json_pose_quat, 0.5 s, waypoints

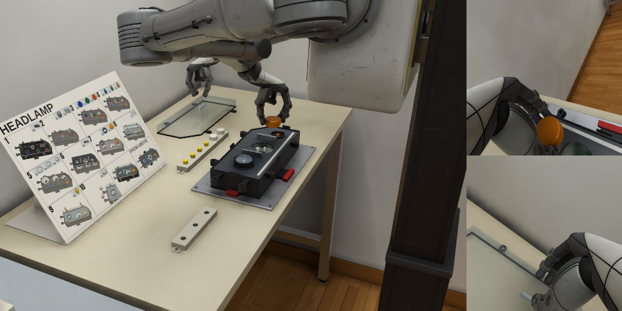R 678 -494 96, 0 0 -100, 100 0 0, 21, tips 16 32 134, 25 70 135, 7 70 135, -10 43 72. L 328 -277 147, -1 1 -100, 60 80 0, 39, tips 14 -23 134, 26 -78 135, 7 -78 135, -12 -47 60. Base. Camera -113 905 694, 38 -80 -47, -90 -43 -1
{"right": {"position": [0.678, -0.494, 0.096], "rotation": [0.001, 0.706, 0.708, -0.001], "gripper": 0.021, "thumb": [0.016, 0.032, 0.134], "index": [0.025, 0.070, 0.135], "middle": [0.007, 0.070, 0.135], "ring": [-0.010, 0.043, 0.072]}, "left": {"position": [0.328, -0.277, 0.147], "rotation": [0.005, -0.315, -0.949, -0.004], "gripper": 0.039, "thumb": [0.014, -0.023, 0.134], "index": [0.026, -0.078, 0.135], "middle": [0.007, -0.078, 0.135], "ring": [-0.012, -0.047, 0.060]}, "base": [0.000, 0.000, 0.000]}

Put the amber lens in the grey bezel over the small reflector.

{"right": {"index": [0.025, 0.069, 0.135], "ring": [-0.011, 0.044, 0.071]}, "left": {"position": [0.337, -0.348, 0.108], "rotation": [0.000, -0.226, -0.974, 0.000], "gripper": 0.024, "thumb": [0.014, -0.033, 0.132], "index": [0.025, -0.072, 0.134], "middle": [0.007, -0.073, 0.134]}}
